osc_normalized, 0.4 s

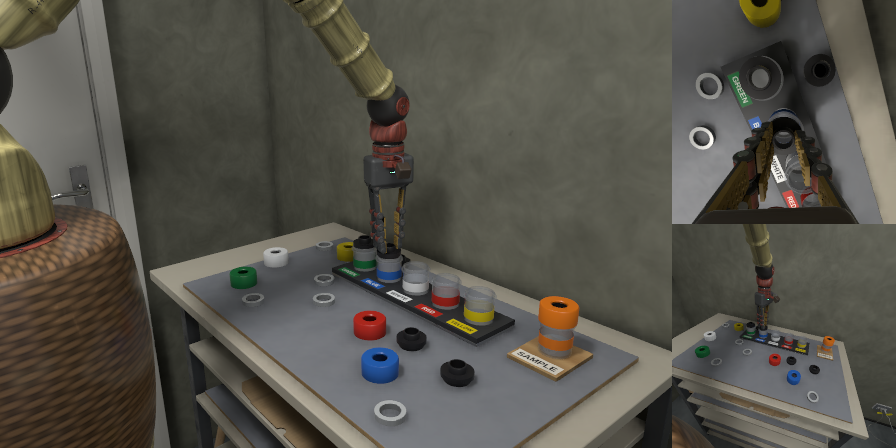R 739 37 964, 0 0 -100, 94 -35 0, 27. Base. Camera -14 -751 1360, 58 75 -31, 78 -62 -3

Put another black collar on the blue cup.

[0.000, 0.001, -0.016, 0.000, 0.000, 0.000, 0.34, 0.000, 0.000, 0.000]
